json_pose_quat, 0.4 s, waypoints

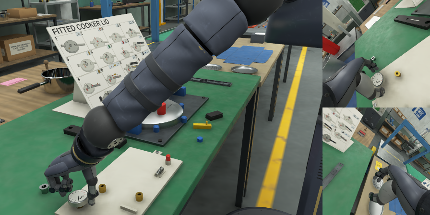R 419 -436 312, 0 0 -100, 100 0 0, 40, tips 15 19 124, 24 75 125, 6 74 125, -10 40 66, -21 39 60. L 303 697 38, 1 0 -100, -99 -12 -1, 57, tips 15 -11 124, 24 -83 125, 6 -83 125, -10 -40 66, -21 -39 60. Camera -138 1005 457, 53 -75 -39, -82 -58 -1
{"right": {"position": [0.419, -0.436, 0.312], "rotation": [0.002, 0.707, 0.707, 0.001], "gripper": 0.040, "thumb": [0.015, 0.019, 0.124], "index": [0.024, 0.075, 0.125], "middle": [0.006, 0.074, 0.125], "ring": [-0.010, 0.040, 0.066], "little": [-0.021, 0.039, 0.060]}, "left": {"position": [0.303, 0.697, 0.038], "rotation": [0.003, -0.747, 0.664, -0.003], "gripper": 0.057, "thumb": [0.015, -0.011, 0.124], "index": [0.024, -0.083, 0.125], "middle": [0.006, -0.083, 0.125], "ring": [-0.010, -0.040, 0.066], "little": [-0.021, -0.039, 0.060]}}

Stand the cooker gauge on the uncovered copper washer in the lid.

{"right": {"position": [0.419, -0.437, 0.312], "gripper": 0.041, "ring": [-0.010, 0.040, 0.065]}, "left": {"position": [0.302, 0.698, 0.035], "rotation": [0.003, -0.748, 0.664, -0.002], "gripper": 0.055, "thumb": [0.015, -0.014, 0.124], "index": [0.024, -0.081, 0.125], "middle": [0.006, -0.081, 0.125], "ring": [-0.010, -0.041, 0.065], "little": [-0.021, -0.039, 0.059]}}
